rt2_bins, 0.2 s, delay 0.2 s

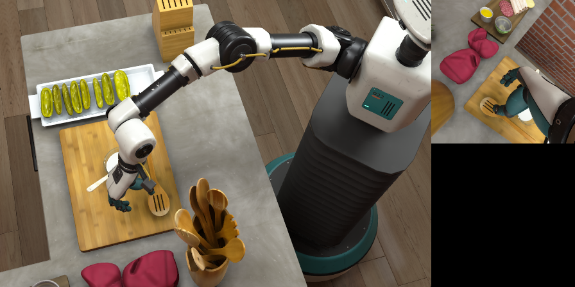R 603 -433 1066, -20 34 -92, 76 -54 -36, 55, tips 15 12 125, 23 82 126, 6 82 126, -10 41 66, -22 39 60. Camera 992 -88 2364, -43 -17 -89, -49 87 6

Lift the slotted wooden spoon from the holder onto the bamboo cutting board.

0 128 128 129 128 128 128 100 128 128 128 128 128 128 128 128 128 128 128 128 128 128 128
